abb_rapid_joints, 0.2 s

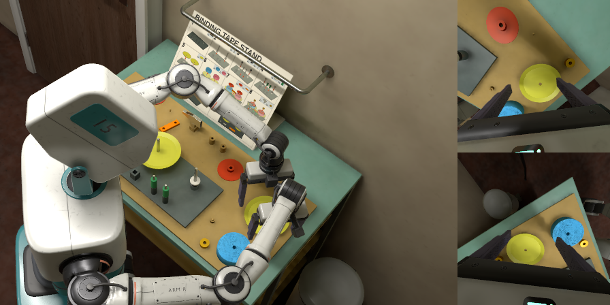R joints 83 8 -81 57 -97 90 141, 570 -34 92, -1 8 -100, -100 4 1, 122. L joints 103 11 -123 62 -60 67 128, 574 85 81, 0 -8 -100, 100 -5 0, 122. Torso joints 329. Base. Camera 115 -711 1574, 22 54 -82, 97 -23 11
T_ROB_R: MoveAbsJ [83.1,8.0,-81.3,57.1,-96.7,89.6,140.6], vmax, fine, tool0;
T_ROB_R: g_MoveTo 121.5;
T_ROB_L: MoveAbsJ [102.9,11.3,-123.0,62.2,-59.5,67.4,128.4], vmax, fine, tool0;
T_ROB_L: g_MoveTo 121.7;
Set_torso [329.3];
Set_base [0.0,0.0,0.0];

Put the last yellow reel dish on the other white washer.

T_ROB_R: MoveAbsJ [81.4,0.8,-82.2,45.7,-98.1,85.7,136.0], vmax, fine, tool0;
T_ROB_L: MoveAbsJ [99.6,12.5,-123.3,58.0,-59.9,66.7,124.3], vmax, fine, tool0;
Set_base [-0.2,0.0,0.0];
